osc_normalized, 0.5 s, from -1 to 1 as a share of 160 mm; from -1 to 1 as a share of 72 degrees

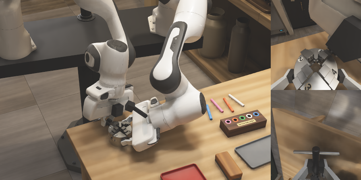R 680 -76 36, 18 -20 -96, -45 86 -26, 11. L 745 -29 34, -24 -86 -45, -96 27 0, 79. Camera 1836 -287 1068, -77 21 -61, 26 97 0

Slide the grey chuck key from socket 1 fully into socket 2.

[-0.085, -0.050, 0.001, 0.000, 0.000, 0.003, 1.00, 0.000, 0.000, 0.000, 0.000, 0.000, 0.000, 0.00]
